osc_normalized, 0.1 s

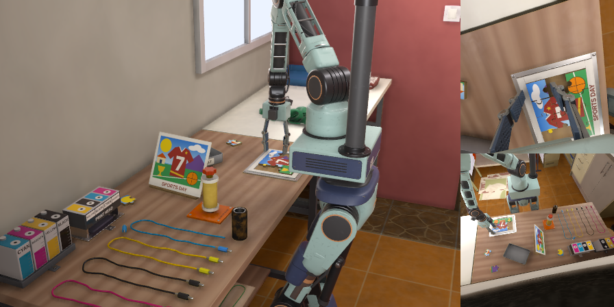R 301 -316 36, 1 0 -100, -100 2 -1, 65. Base. Camera -315 1530 795, 37 -85 -37, -92 -40 -1

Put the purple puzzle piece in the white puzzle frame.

[0.103, -0.004, 0.085, 0.000, 0.000, 0.000, 0.06, 0.000, 0.000, 0.000]
